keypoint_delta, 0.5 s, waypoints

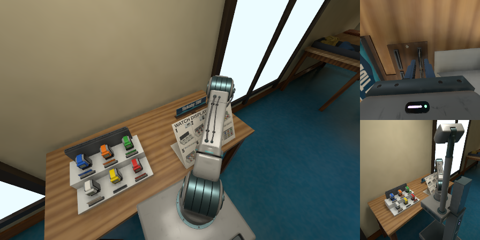R 250 737 734, 0 100 0, 54 0 -84, 22. Base. Camera 788, 0 74 67, 100 0 0

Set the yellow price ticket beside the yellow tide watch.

R500515500501501500501501500 B500500500
